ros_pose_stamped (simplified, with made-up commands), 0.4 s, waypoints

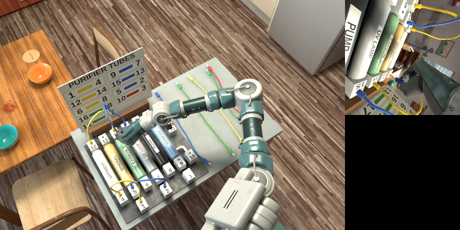R 612 -205 946, 89 4 -46, -17 96 -24, 0, tips 18 38 124, 16 58 125, 6 45 63, -10 43 55, -22 42 50. Base. Camera 132 190 2092, 25 -43 -87, -87 -49 -1
pose: {position: {x: 0.6123, y: -0.2046, z: 0.9455}, orientation: {x: -0.137, y: 0.844, z: -0.060, w: 0.515}}
gripper: {position: 0.0000}
thumb: {thumb_x: 0.0176, thumb_y: 0.0380, thumb_z: 0.1236}
index: {index_x: 0.0159, index_y: 0.0576, index_z: 0.1250}
middle: {middle_x: 0.0063, middle_y: 0.0448, middle_z: 0.0628}
ring: {ring_x: -0.0101, ring_y: 0.0430, ring_z: 0.0554}
little: {little_x: -0.0222, little_y: 0.0418, little_z: 0.0503}
base: {forward: 0.0000, left: 0.0000, turn_left: 0.000}

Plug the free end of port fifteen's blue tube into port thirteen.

pose: {position: {x: 0.6579, y: -0.1896, z: 0.9361}, orientation: {x: -0.024, y: 0.845, z: -0.037, w: 0.533}}
gripper: {position: 0.0005}
thumb: {thumb_x: 0.0216, thumb_y: 0.0755, thumb_z: 0.1016}
index: {index_x: 0.0244, index_y: 0.0196, index_z: 0.1010}
middle: {middle_x: 0.0062, middle_y: 0.0449, middle_z: 0.0624}
ring: {ring_x: -0.0103, ring_y: 0.0432, ring_z: 0.0553}
little: {little_x: -0.0219, little_y: 0.0418, little_z: 0.0501}
